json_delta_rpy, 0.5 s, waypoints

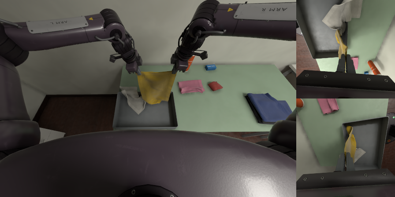R 525 -149 422, 16 9 -98, -99 5 -16, 4. L 534 53 401, 14 -25 -96, 99 -5 16, 3. Base. Head 0 62. Camera 123 -1 851, 46 0 -89, 0 -100 0

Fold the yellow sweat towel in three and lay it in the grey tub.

{"right": {"position": {"x": -35.4, "y": -15.6, "z": -35.5}, "rotation": {"roll": 0.1, "pitch": 1.5, "yaw": -0.8}, "grip": 0.06}, "left": {"position": {"x": -32.8, "y": -14.9, "z": -32.7}, "rotation": {"roll": 1.3, "pitch": 1.3, "yaw": -0.3}, "grip": 0.00}, "base": {"forward": 0.1, "left": 0.0, "turn_left": 0.0}}
